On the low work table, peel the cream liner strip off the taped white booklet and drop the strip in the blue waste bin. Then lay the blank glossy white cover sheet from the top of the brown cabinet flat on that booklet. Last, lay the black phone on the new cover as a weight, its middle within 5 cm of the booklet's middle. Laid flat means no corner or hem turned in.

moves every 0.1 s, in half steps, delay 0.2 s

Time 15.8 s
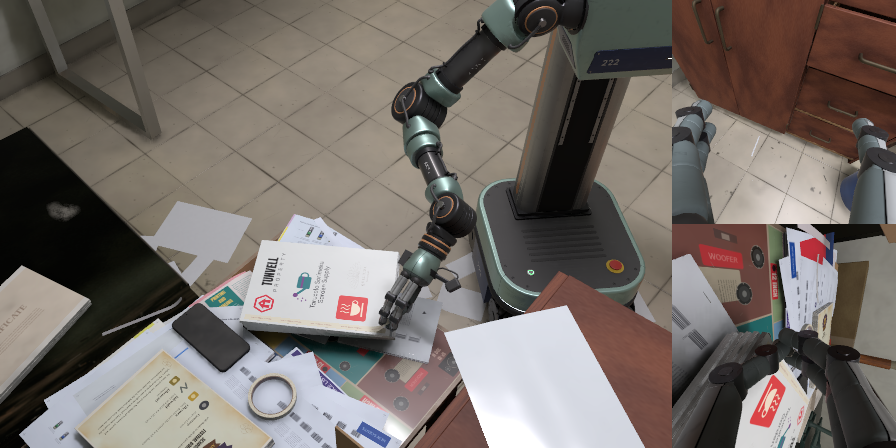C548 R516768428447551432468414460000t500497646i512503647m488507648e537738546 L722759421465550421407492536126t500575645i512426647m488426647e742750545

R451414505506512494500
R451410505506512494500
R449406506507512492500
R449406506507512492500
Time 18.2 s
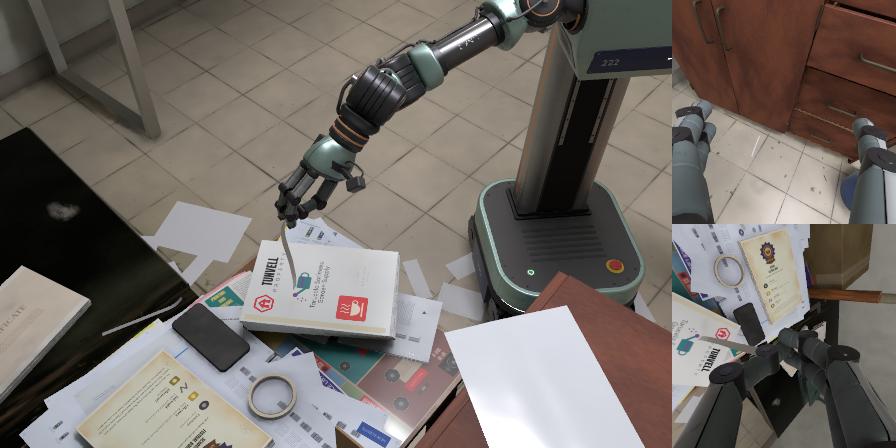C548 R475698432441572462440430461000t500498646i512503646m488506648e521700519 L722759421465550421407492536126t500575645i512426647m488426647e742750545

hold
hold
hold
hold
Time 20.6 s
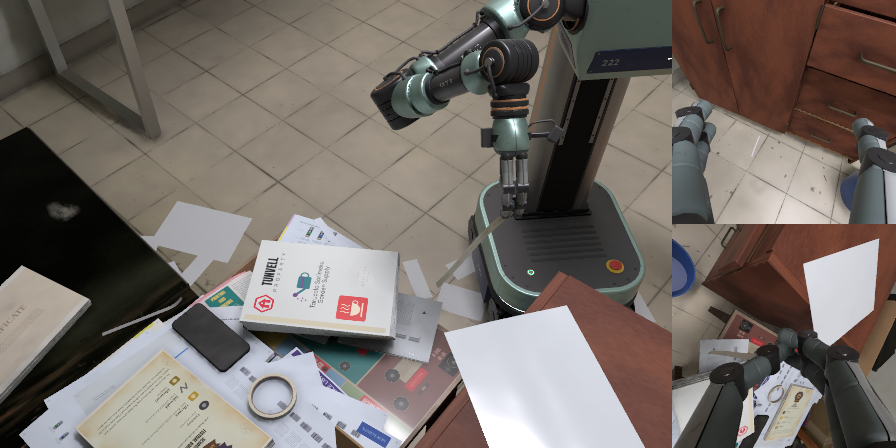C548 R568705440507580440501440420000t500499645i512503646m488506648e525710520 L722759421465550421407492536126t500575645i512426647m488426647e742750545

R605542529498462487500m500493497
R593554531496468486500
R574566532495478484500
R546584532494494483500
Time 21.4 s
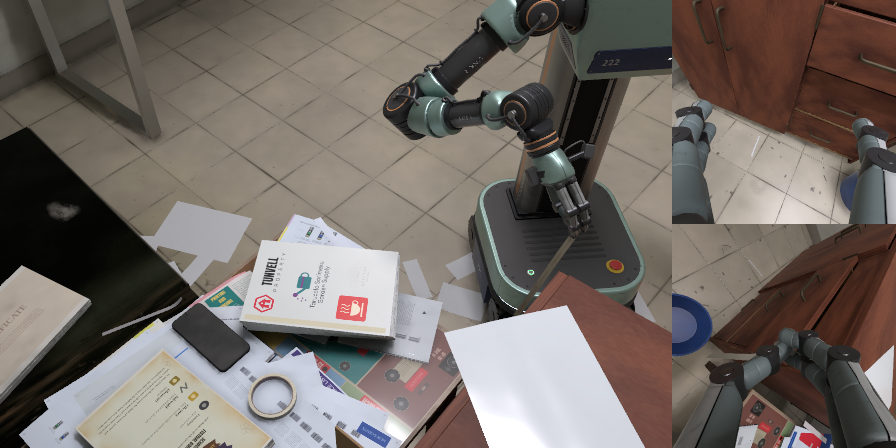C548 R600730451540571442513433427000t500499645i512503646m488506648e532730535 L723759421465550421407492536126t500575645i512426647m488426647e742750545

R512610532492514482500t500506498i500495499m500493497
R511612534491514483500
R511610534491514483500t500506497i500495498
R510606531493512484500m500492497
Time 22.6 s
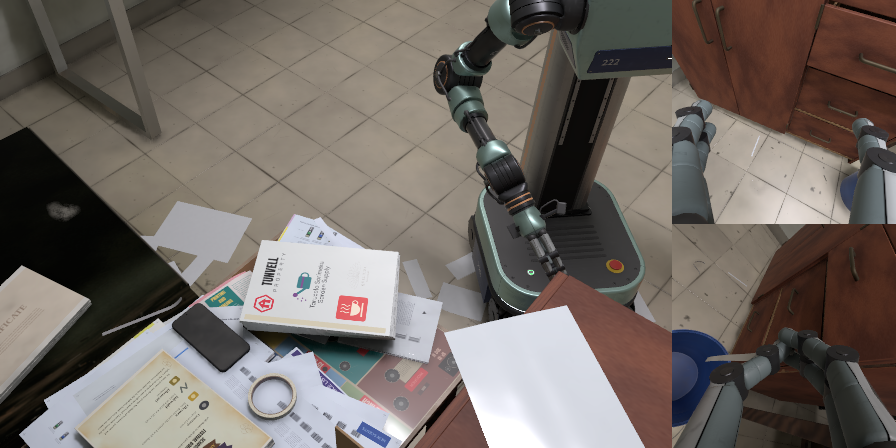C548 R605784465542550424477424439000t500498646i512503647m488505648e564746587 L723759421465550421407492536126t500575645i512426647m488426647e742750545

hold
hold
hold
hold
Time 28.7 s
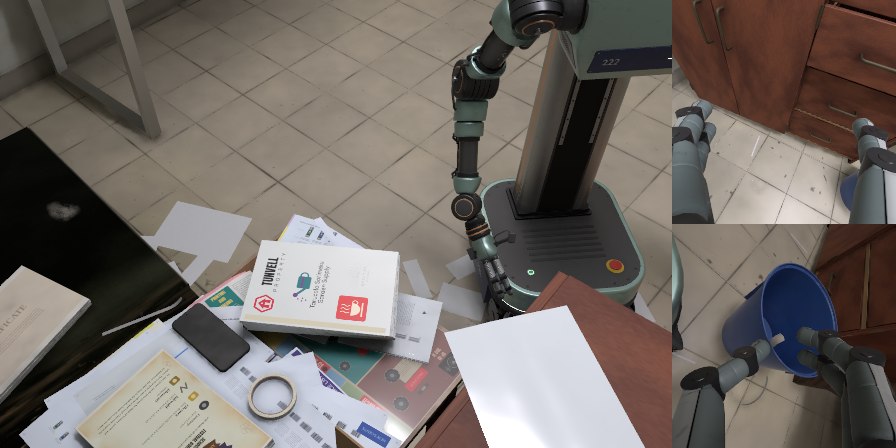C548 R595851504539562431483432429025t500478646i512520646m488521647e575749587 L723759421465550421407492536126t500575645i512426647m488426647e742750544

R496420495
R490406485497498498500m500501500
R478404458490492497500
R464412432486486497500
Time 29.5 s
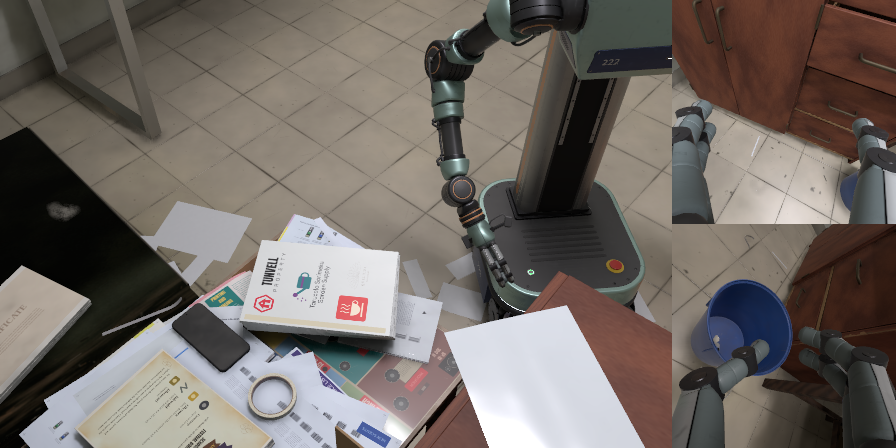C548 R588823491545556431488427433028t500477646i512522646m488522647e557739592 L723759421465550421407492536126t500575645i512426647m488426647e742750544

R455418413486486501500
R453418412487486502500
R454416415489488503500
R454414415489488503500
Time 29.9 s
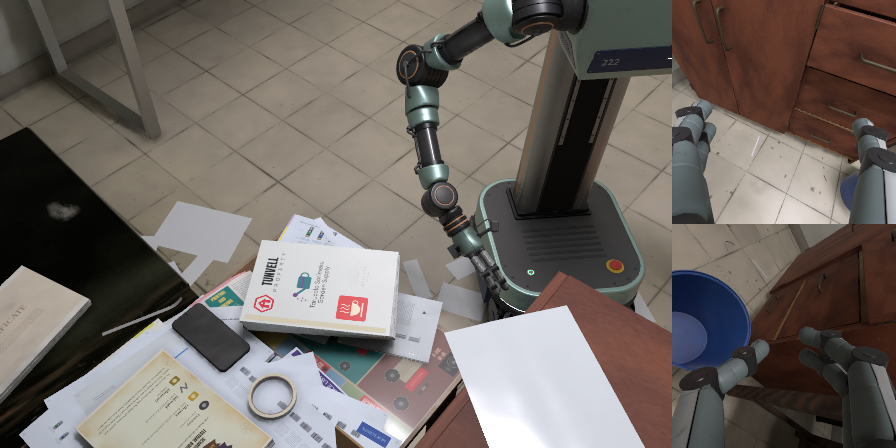C548 R578806472553549431495420440028t500477646i512522646m488522647e540734579 L723759421465550421407492536126t500575645i512426647m488426647e742750544

R454412417488488505500
R452414421488490505500
R451414423488492505500
R449410423488492505500
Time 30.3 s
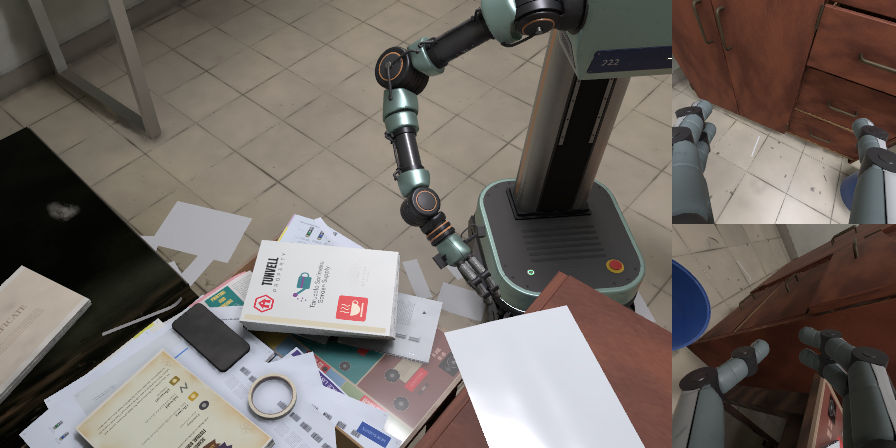C548 R568788454559545433503416446028t500477646i512522646m488522647e528726564 L722759421465550421407492536126t500575645i512426647m488426647e742750545

R449412428489492503500
R445410430486492504500
R444408432485494503500
R444408437485496503500
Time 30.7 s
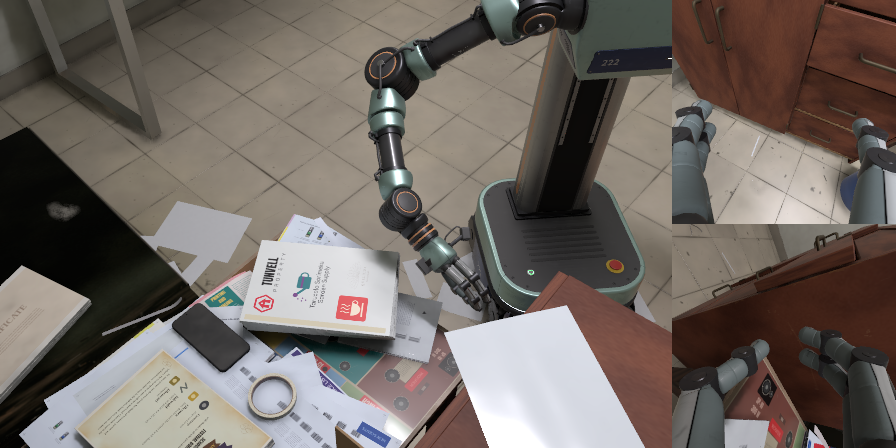C548 R557769438562542433509412453028t500477646i512522646m488522647e522719552 L722759421465550421407492536126t500575645i512426647m488426647e742750545

R443406441482498504500
R441404442482500504500
R442404445483500502500
R444406448483500502500
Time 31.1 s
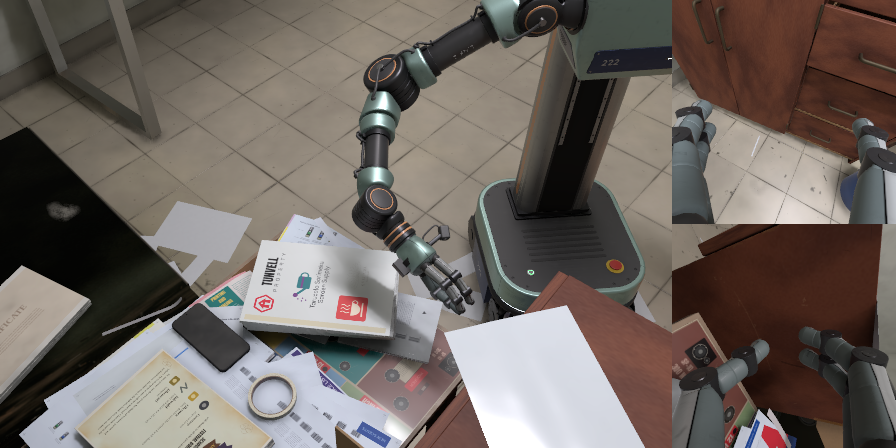C548 R545750423563536431513408464028t500477646i512522646m488522647e521717541 L722759421465550421407492536126t500575645i512426647m488426647e742750545

R452416455483500502500
R459428463485502503500
R469444474490502501500
R479462484493502501500
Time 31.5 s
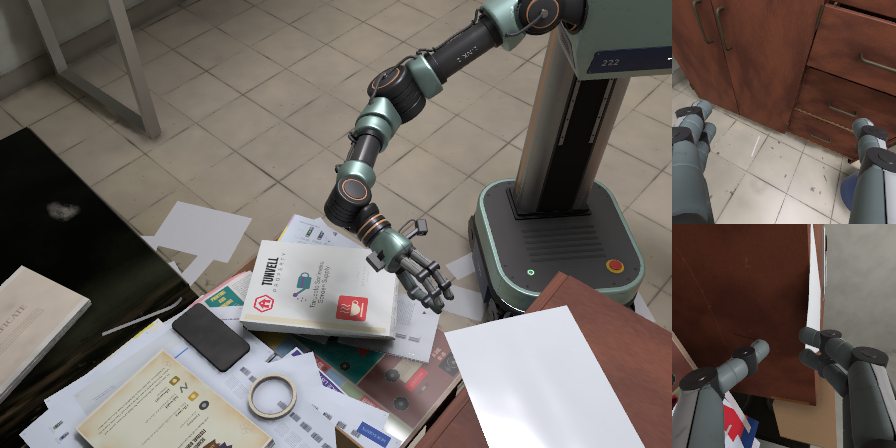C548 R534732413563529428514404474028t500477646i512522646m488522647e524715529 L722759421465550421407492536126t500575645i512426647m488426647e742750545

R489478491
hold
hold
hold
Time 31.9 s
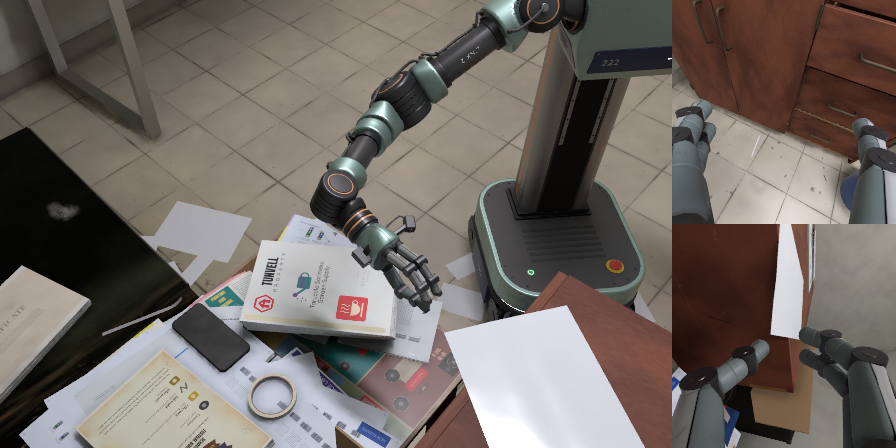C548 R528722408563524426515403481028t500477646i512522646m488522647e525713523 L722759421465550421407492536126t500575645i512426647m488426647e742750545

hold
hold
R503496504
hold
R503496504
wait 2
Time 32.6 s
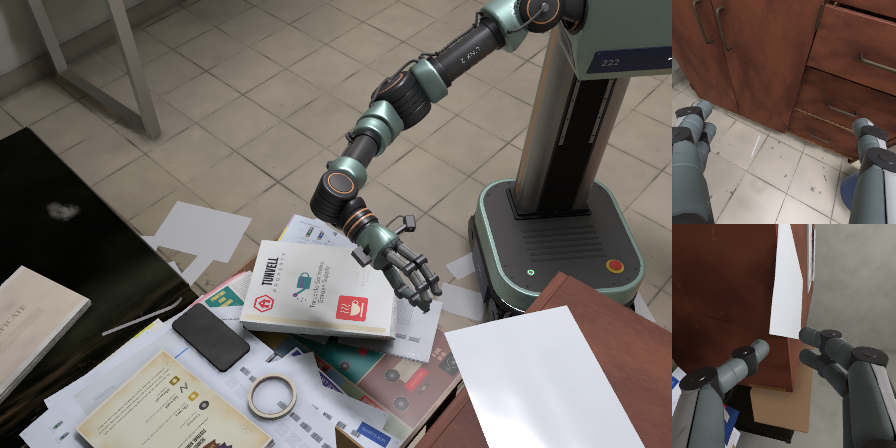C548 R528722408562524426515403481028t500477646i512522646m488522647e525713523 L722759421465550421407492536126t500575645i512426647m488426647e742750545

R512514491491500495500
R524532477485500490500
R532542467482500488500
R534534464483502489500
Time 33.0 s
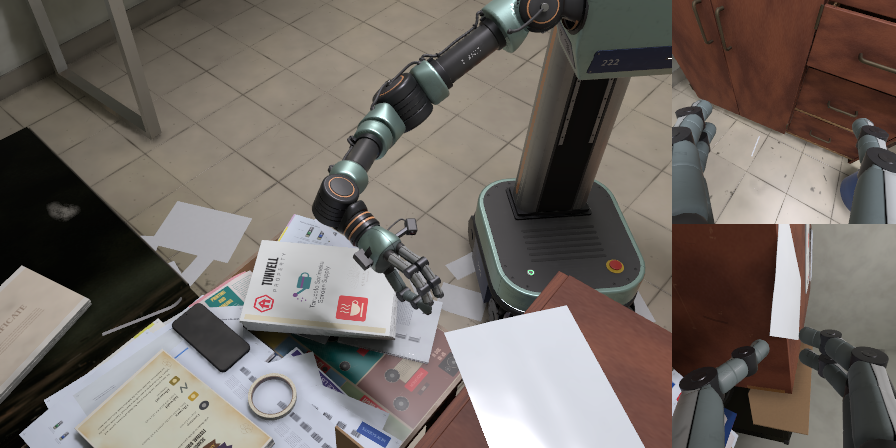C548 R529723407563522425514402483028t500477646i512522646m488522647e526714523 L722759421465550421407492536126t500575645i512426647m488426647e742750545

R534522464489502491500
R532508467493500496500
R528500470
R526498473500500500500
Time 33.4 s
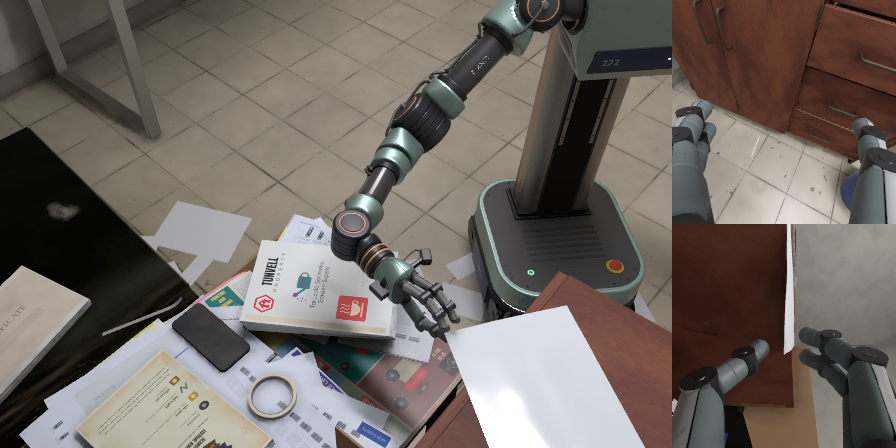C548 R536730398564507423505400495028t500477646i512522646m488522647e534721515 L722759421465550421407492536126t500575645i512426647m488426647e742750545

R518498485
hold
hold
Rt500505500i500496500m500496500
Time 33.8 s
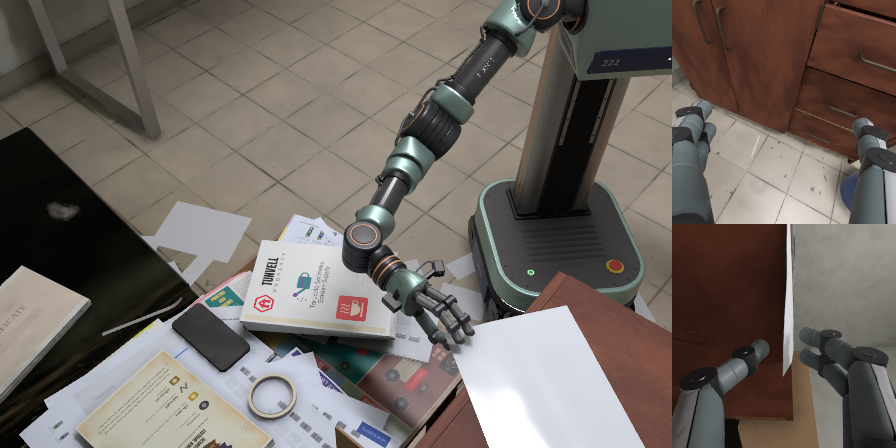C548 R540731393564507423505400495028t500477646i512522646m488522647e539722509 L722759421465550421407492536126t500575645i512426647m488426647e742750545

Ri500495500m500495500
Rt500505500m500495500
Rt500505500i500495500m500495500
Rt500505500i500495500m500495500
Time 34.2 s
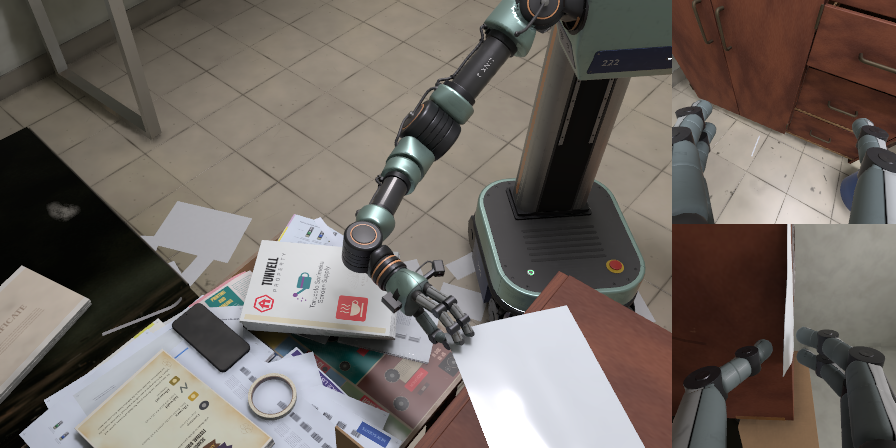C548 R540731393564507423505400495020t500481646i512519646m488519647e539722509 L722759421465550421407492536126t500575645i512426647m488426647e742750545

Rt500505500m500495500
Rt500505500i500495500m500495500
Rt500505500i500495500m500495500
Rt500505500i500495500m500495500
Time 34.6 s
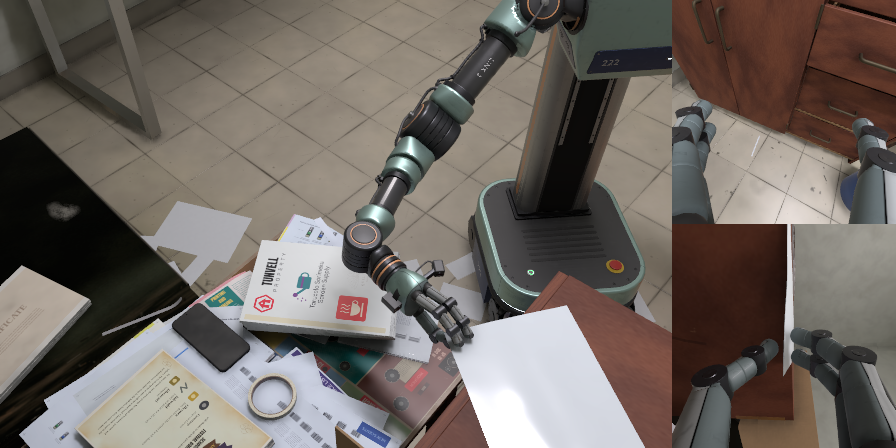C548 R540731393564507423505400495010t500487646i512514646m488513647e539722509 L722759421465550421407492536126t500575645i512426647m488426647e742750545

Rt500505500i500495500m500495500
Rt500505500i500495500m500495500
Rt500505500i500495500m500494500
Rt500506499i500494499m500494499
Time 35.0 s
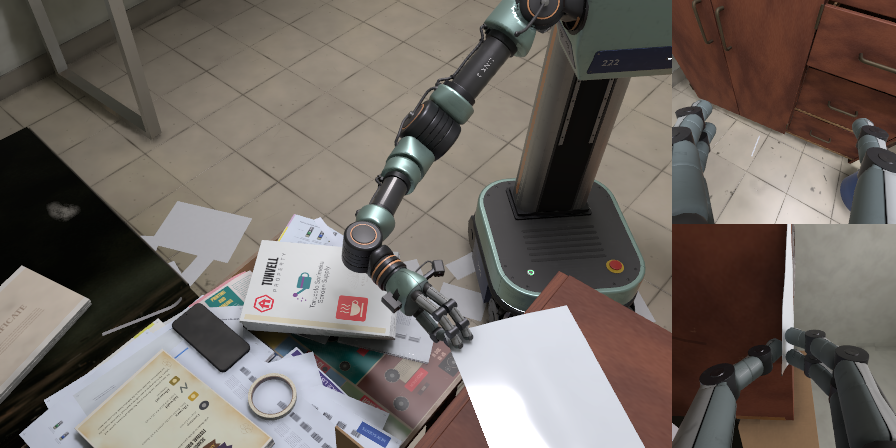C548 R540731393564507423505400495000t500492646i512509647m488508647e539722509 L722759421465550421407492536126t500575645i512426647m488426647e742750545

Rt500502499i500493499m500492499
Ri500492499
R499494502t500507497i500494497m500494497
R494478506t500512495i500493496m500492496
R486460513t500514494i500492495m500491495
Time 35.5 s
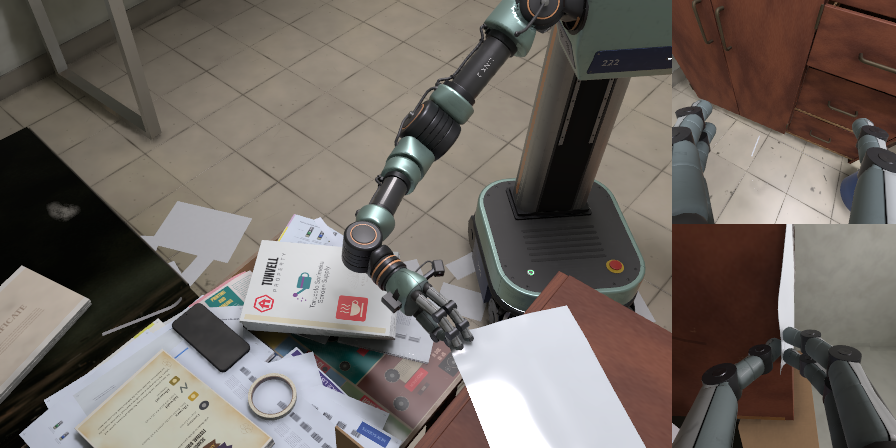C548 R540731393564507423505400495000t500490647i512506648m488505648e539722509 L722759421465550421407492536126t500575645i512426647m488426647e742750545

R476448519m500491496
R466444524t500512495i500492496
R455432532
R444422540
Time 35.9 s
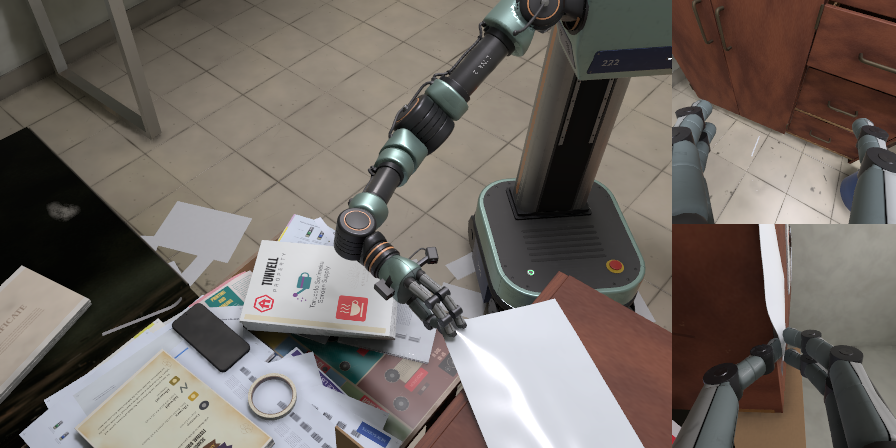C548 R537724395564507423505400495000t500493646i512506647m488506648e536720511 L722759421465550421407492536126t500575645i512426647m488426647e742750545

R440416542
R437416543i500492497
R437414543
R439416539501502498500
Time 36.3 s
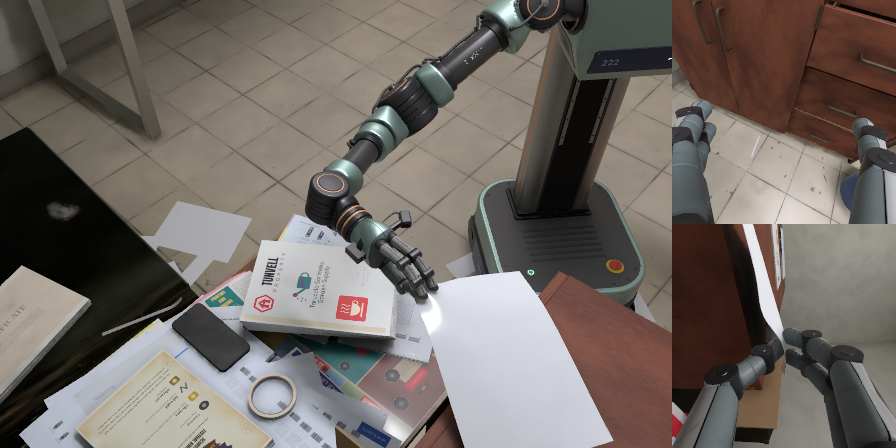C548 R524707404564507423505400495000t500493647i512506647m488506648e528712517 L722759421465550421407492536126t500575645i512426647m488426647e742750545

R444418519501514498500
R451426493502526501500
R463438472502536501500
R472448459502542501500
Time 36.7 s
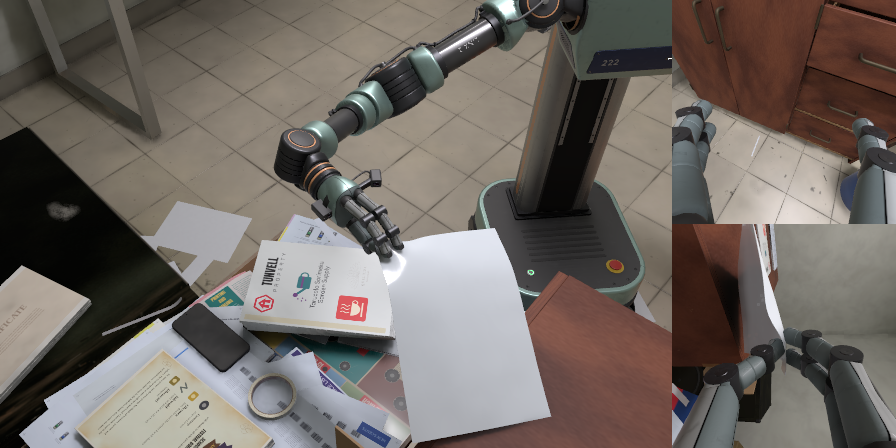C548 R511690409559508419504400494000t500493647i512507647m488506648e522702520 L722759421465550421407492536126t500575645i512426647m488426647e742750545

R477458460502546501500
R476460466499548502500
R477466476499546502500
R477470483500544500500
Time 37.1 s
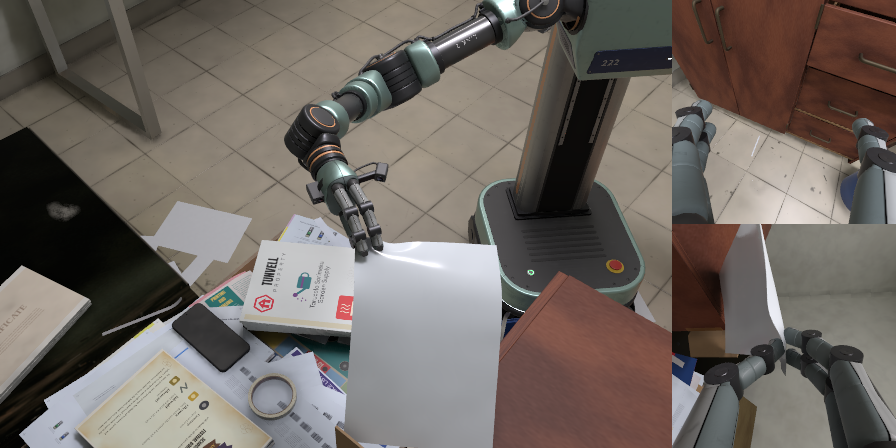C548 R504680400531510406503400491000t500493647i512507647m488506648e520700522 L722759421465550421407492536126t500575645i512426647m488426647e742750545

R477476492498542499500
R478482499498540499500
R477488508500540500500
R476490514500540500500
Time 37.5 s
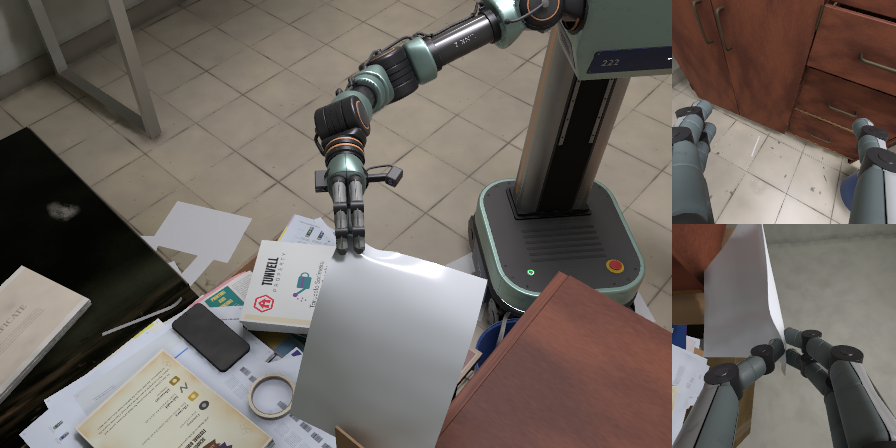C548 R498675397504510401500400490000t500493647i512507647m488506648e518699525 L722759421465550421407492536126t500575645i512426647m488426647e742750545

R475494520500540500500
R476500528502542501500
R477506537502546501500
R479510546500548500500
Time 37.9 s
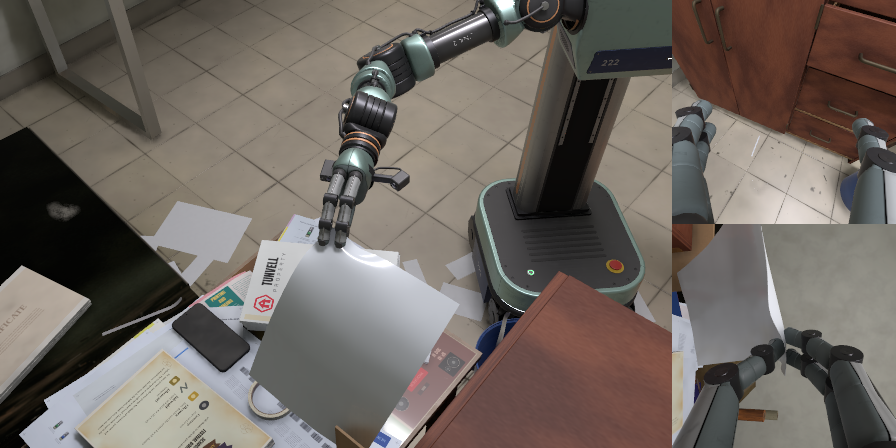C548 R492674399473510404498400490000t500493647i512507647m488506648e517699528 L722759421465550421407492536126t500575645i512426647m488426647e742750545

R483514552498546499500
R484518558498546499500
R486520563500546500500
R489524569500546500500
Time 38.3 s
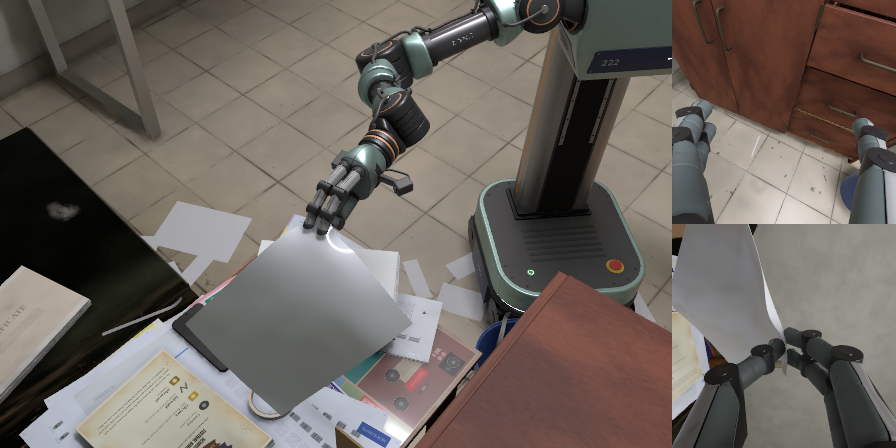C548 R488677408446510416495401491000t500493647i512507647m488506648e517699531 L722759421465550421407492536126t500575645i512426647m488426647e742750545

R490528575500546500500
R490530579500546500500
R490530579500546500500
R492530576500542500500
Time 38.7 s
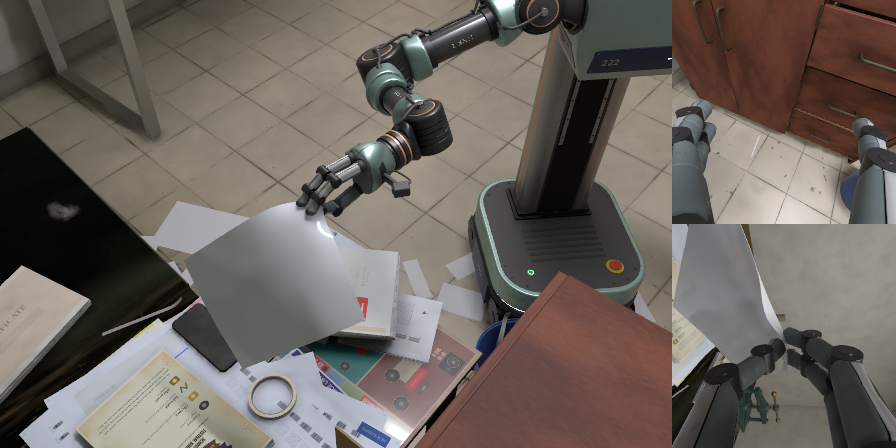C548 R484683424419510442492400494000t500493647i512507647m488506648e517702532 L722759421465550421407492536126t500575645i512426647m488426647e742750545

R493526570501538498500
R493518553501528498500
R496512537501520498500
R499506518500510500500
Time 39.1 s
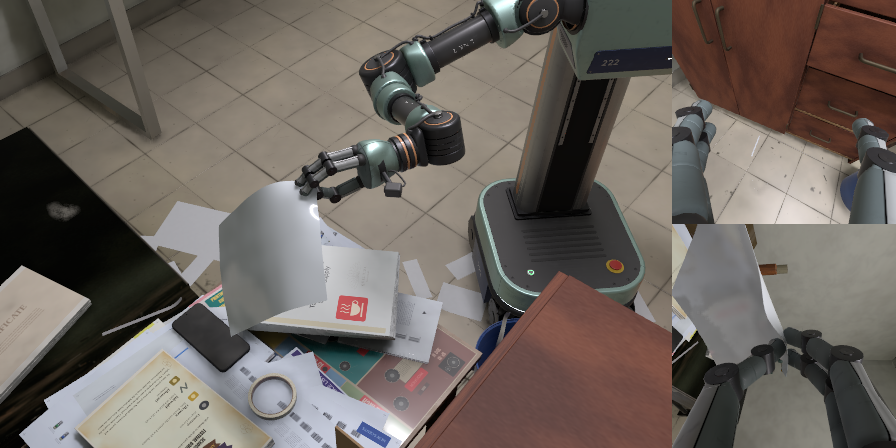C548 R482689439406510467490401497000t500493647i512507647m488506648e519707532 L722759421465550421407492536126t500575645i512426647m488426647e742750545

hold
hold
hold
hold
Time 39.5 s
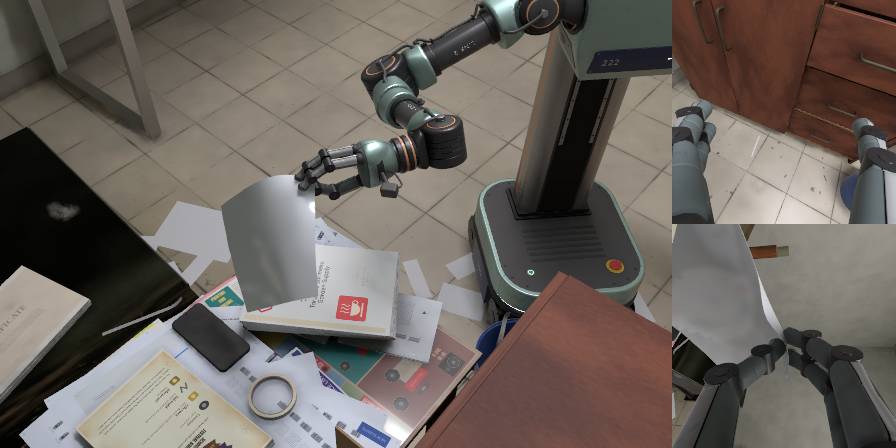C548 R481690442404510473490401497000t500493647i512507647m488506648e520709532 L722759421465550421407492536126t500575645i512426647m488426647e742750545

hold
hold
hold
hold
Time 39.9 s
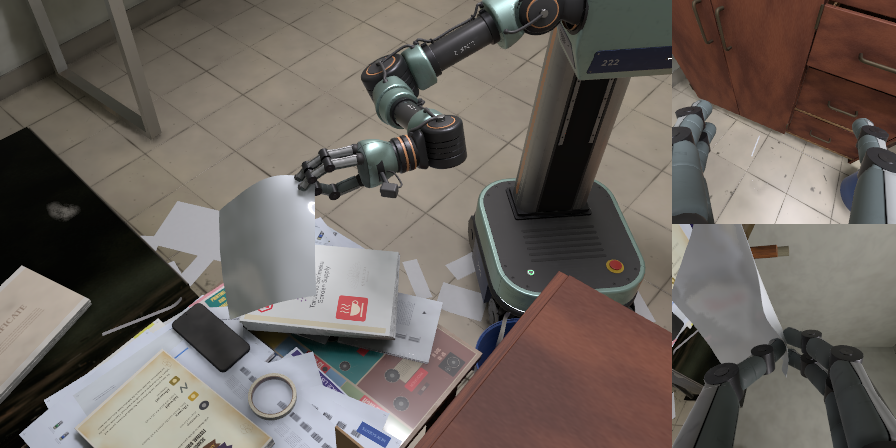C548 R481690442404510473490401497000t500493647i512507647m488506648e520709532 L722759421465550421407492536126t500575645i512426647m488426647e742750545

hold
hold
hold
hold
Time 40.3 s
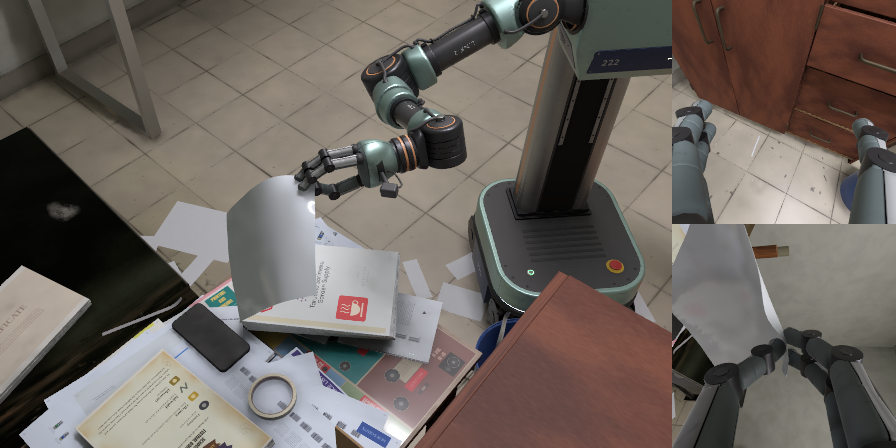C548 R481690442404511473490401497000t500493647i512507647m488506648e520709532 L722759421465550421407492536126t500575645i512426647m488426647e742750545

hold
hold
hold
hold
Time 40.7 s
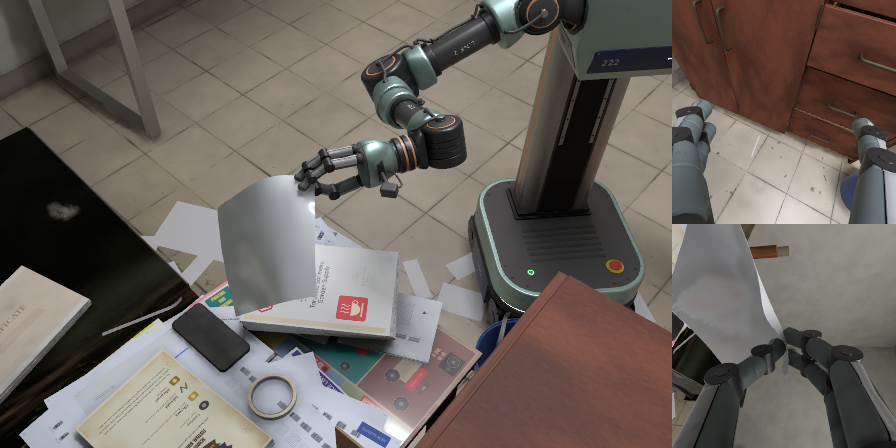C548 R481690442404511473490401497000t500493647i512507647m488506648e520709532 L722759421465550421407492536126t500575645i512426647m488426647e742750545

hold
hold
hold
hold
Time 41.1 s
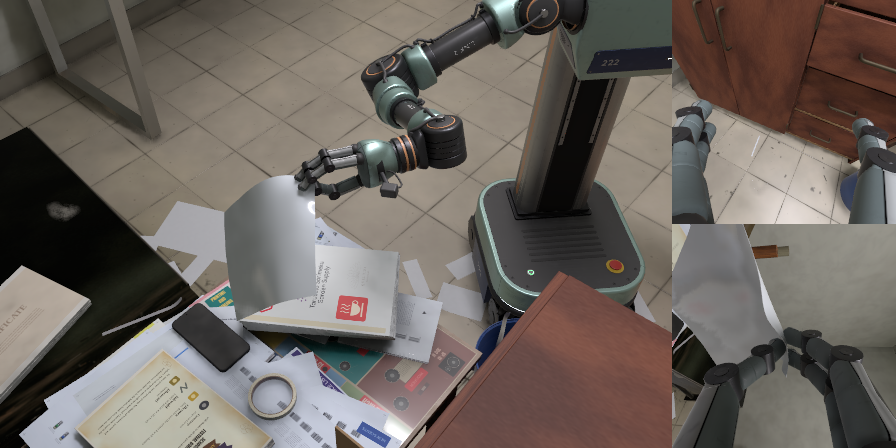C548 R481690442404511473490401497000t500493647i512507647m488506648e520709532 L722759421465550421407492536126t500575645i512426647m488426647e742750545

hold
hold
hold
hold
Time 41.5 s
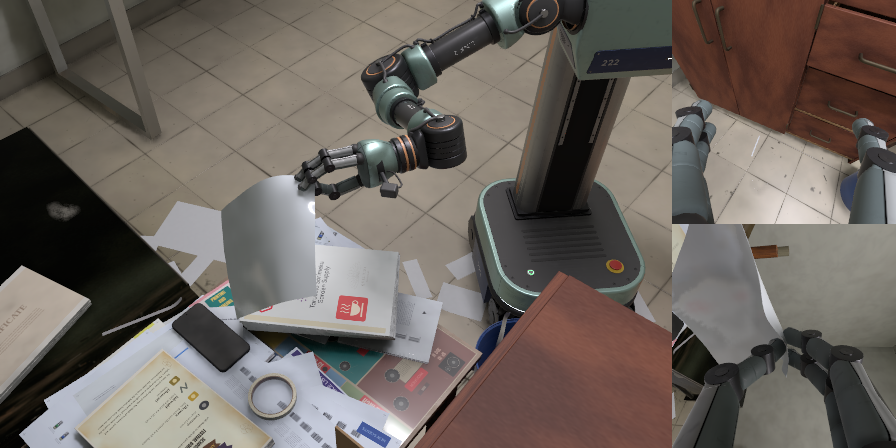C548 R481690442404511473490401497000t500493647i512507647m488506648e520709532 L722759421465550421407492536126t500575645i512426647m488426647e742750545

R502500505
R507518516500508500500
R513536526500514500500
R517548530500518500500
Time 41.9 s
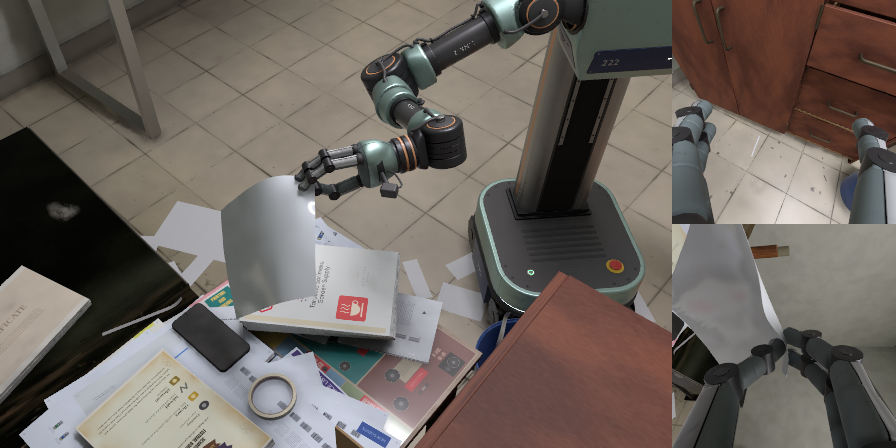C548 R481691443404510473490401497000t500493647i512507647m488506648e520709532 L722759421465550421407492536126t500575645i512426647m488426647e742750545

R519552531499518502500
R523560529500514500500
R526568528500508500500
R533572527500504500500
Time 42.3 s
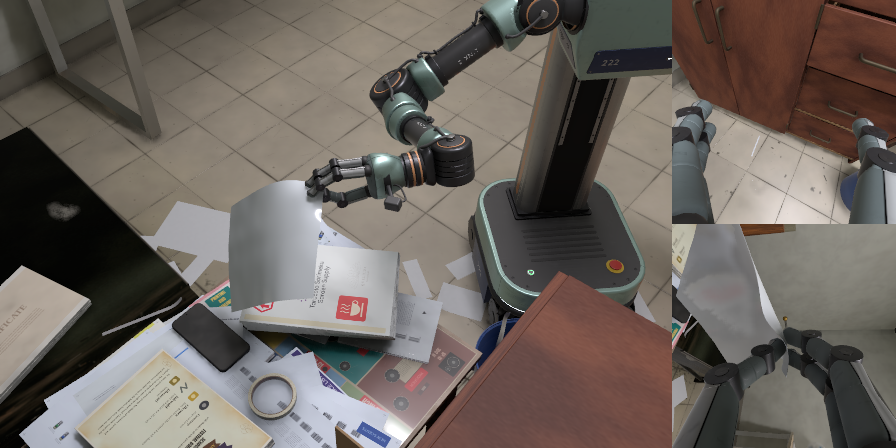C548 R484700448402510484490401498000t500493647i512507647m488506648e524718531 L722759421465550421407492536126t500575645i512426647m488426647e742750545

R543574530
R546574532
R546572532
R546574532
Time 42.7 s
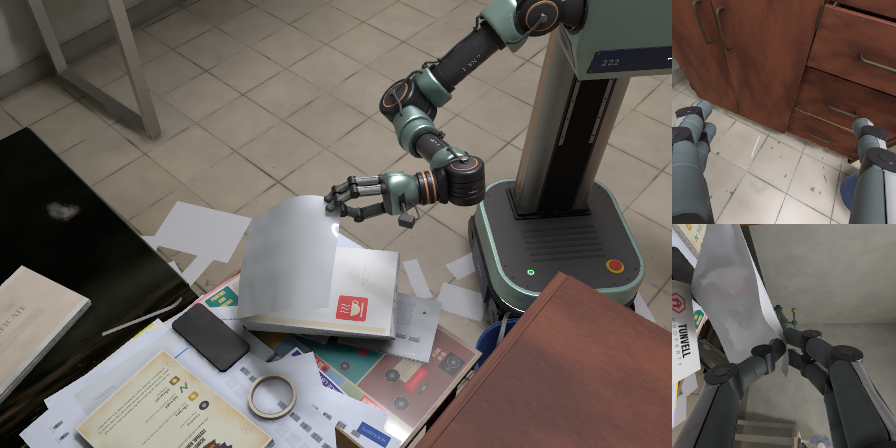C548 R492716454401511488489401499000t500493647i512506647m488506648e530728536 L722759421465550421407492536126t500575645i512426647m488426647e742750545

R547574531
R547574531
R545576530499500497500
R544576529501500494500
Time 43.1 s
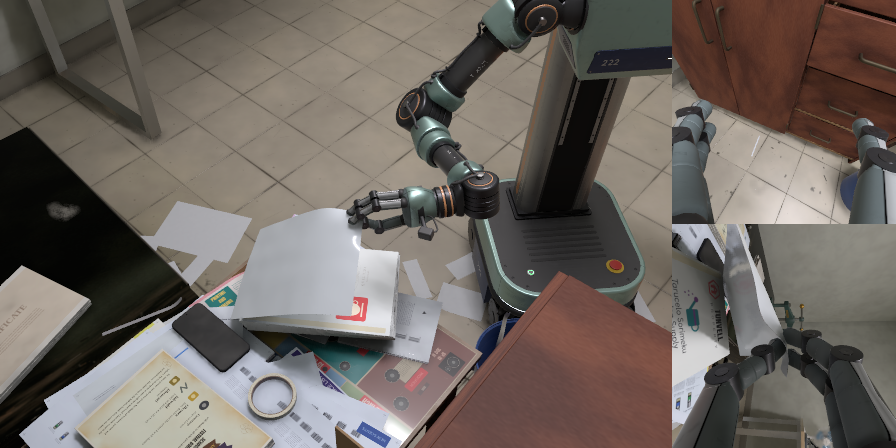C548 R502734461401511488489401498000t500493647i512506647m488506648e540739543 L722759421465550421407492536126t500575645i512426647m488426647e742750545

R538572526502500492500
R531562522500500491500
R524552518
R520544513499500497500
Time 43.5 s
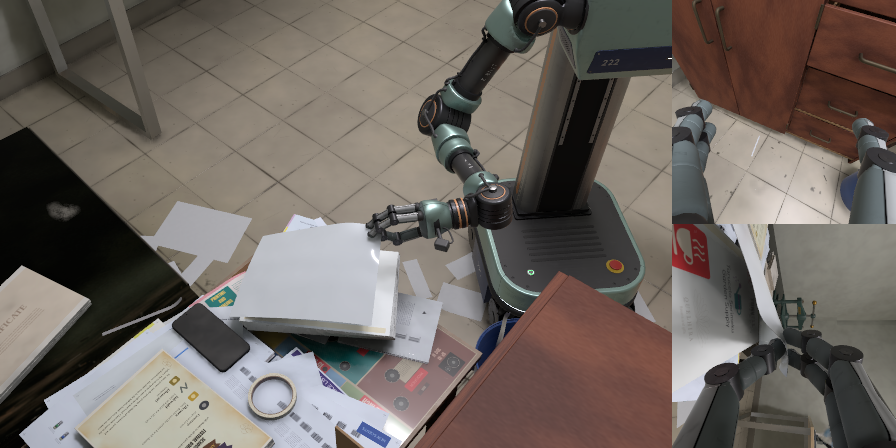C548 R511750467402515488485401498000t500493647i512506647m488506648e553749551 L723759421465550421407492536126t500575645i512426647m488426647e742750545

R517542511501500498500
R515538510
R515540510
R514538508
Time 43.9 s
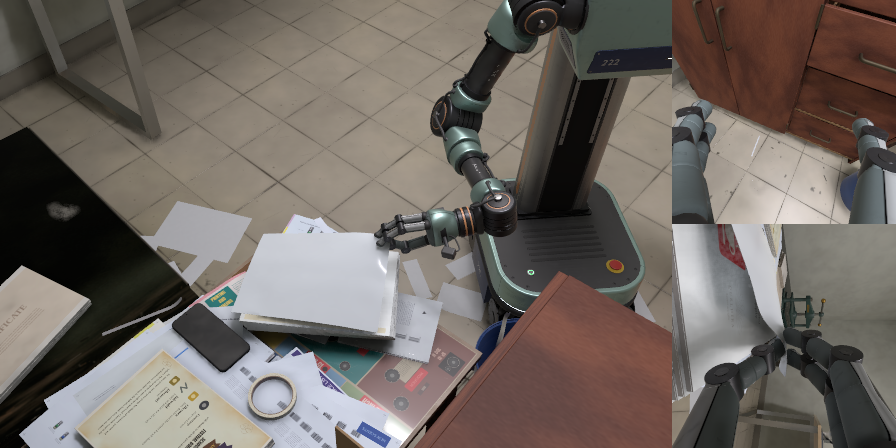C548 R515760469402517488483402498000t500494646i512506647m488506648e560752555 L723759421465550421407492536126t500575645i512426647m488426647e742750545

R510532506
R506518506t500505496i500496497m500496497
R503500504t500495499i500505499m500505499
R501492503t500488499i500510499m500511499
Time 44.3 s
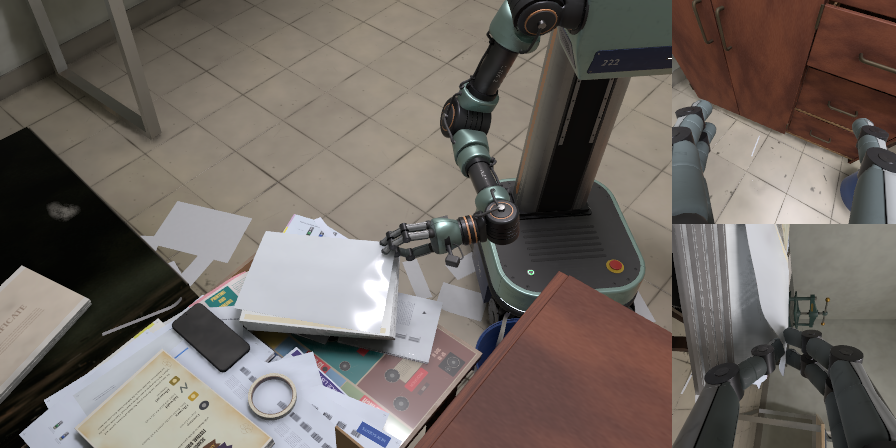C548 R518767471402517488483401498000t500494646i512507648m488506648e566755556 L723759421465550421407492536126t500575645i512426647m488426647e742750545

R499492502t500488500i500512500m500512500
R499494502i500509500
Rt500496500i500504500
hold
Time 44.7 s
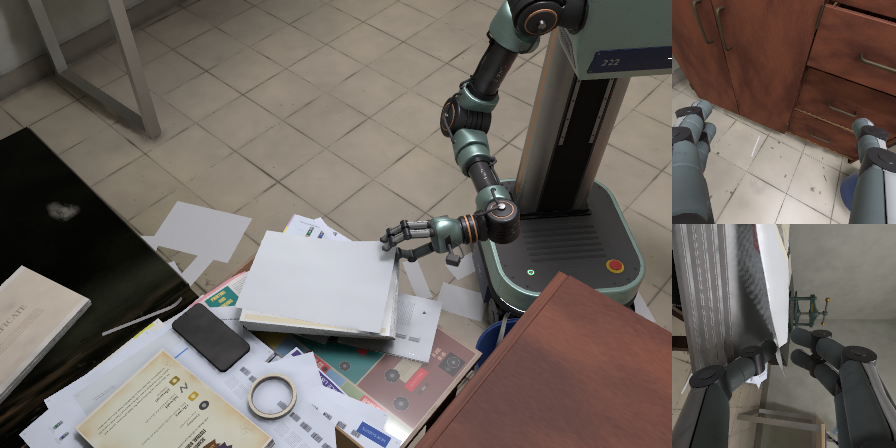C548 R518767471402517488483402498016t500483646i512516647m488515647e566755557 L723759421465550421407492536126t500575645i512426647m488426647e742750545

R500498500
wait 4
R523498504
R544496506
R556494506
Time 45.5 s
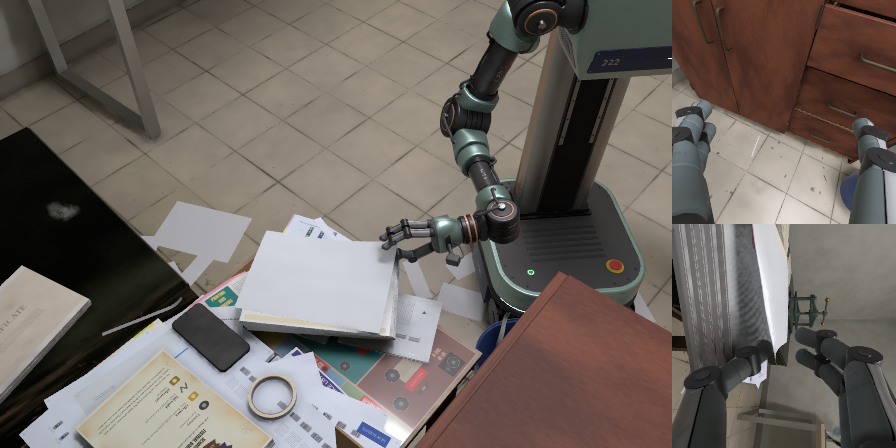C548 R518766471402517488483402498021t500481646i512518646m488518647e566754557 L723759421465550421407492536126t500575645i512426647m488426647e742750545

R554492502498500499500t500496500i500504500m500504499
R540478486497498496500t500488500i500512500m500512499
R522460464499498493500t500480500i500520500m500520500
R495440440500498491500t500475500i500526500m500526500
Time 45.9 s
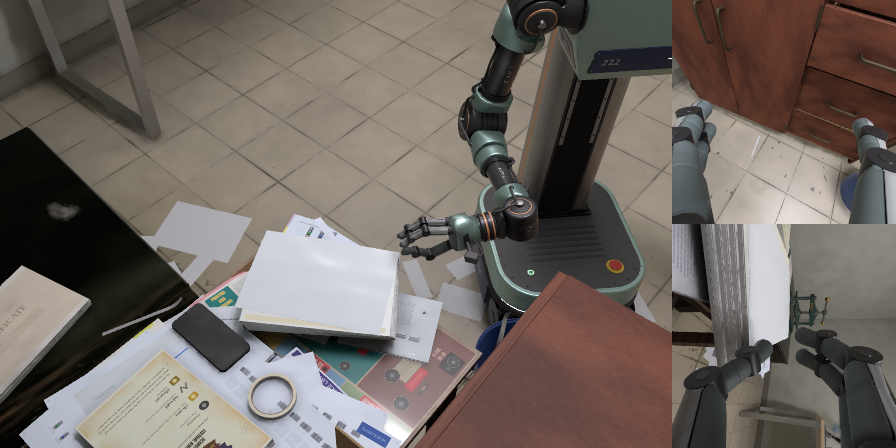C548 R527766471402518488483402498021t500481646i512518646m488519647e578757558 L723759421465550421407492536126t500575645i512426647m488426647e742750545

R471430424501496489500t500473500i500528500m500528500
R448422416503494490500t500474500i500529500m500529500
R433422415506494494500t500472500i500528500m500529500
R419426419508492498500t500478499i500517500m500517500
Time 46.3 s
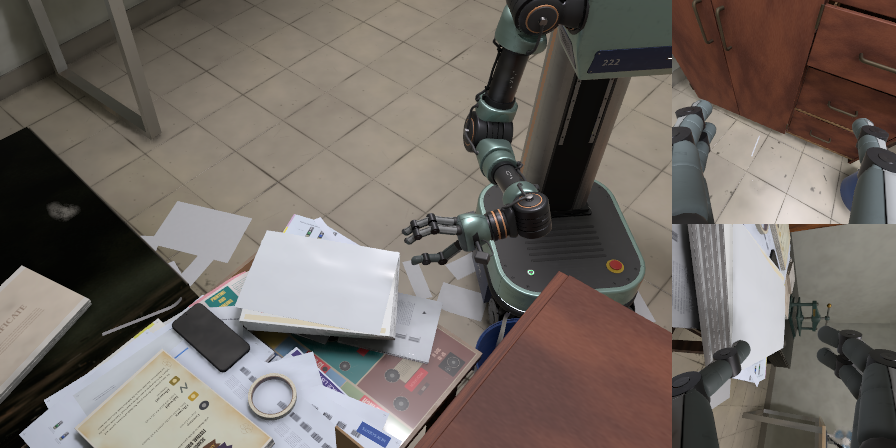C548 R529755460404524486476403498072t500455646i512544647m488544647e576757545 L723759421465550421407492536126t500575645i512426647m488426647e742750545

R413434426507492499500t500485499i500513499m500512499
R405438431507492499500t500495499
R402440434509492500500
R398444437508490502500
